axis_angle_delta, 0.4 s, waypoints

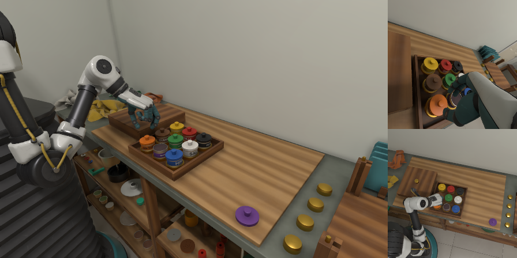R 308 -340 126, 0 0 -100, 55 -83 0, 34, tips 15 22 124, 24 71 126, 6 71 126, -10 40 66, -22 39 60. Base. Camera -213 -826 456, 78 44 -45, 47 -88 -3

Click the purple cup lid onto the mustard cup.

position: -0.1 0.0 0.0; gripper: 3.4; thumb: 0.0 0.0 0.0; index: 0.0 0.0 0.0; middle: 0.0 0.0 0.0; ring: 0.0 0.0 0.0; little: 0.0 0.0 0.0
base: -3.0 2.1 -8.1
